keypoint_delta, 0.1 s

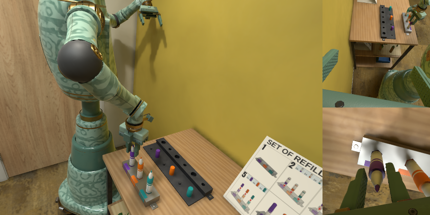R -56 529 587, 0 100 0, 88 0 -48, 29. L -48 72 1250, 33 64 -69, -91 3 -41, 110. Base. Camera 636, 6 46 88, 99 -12 0

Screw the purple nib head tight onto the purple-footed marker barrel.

R500499500509501495491501505 L500500500
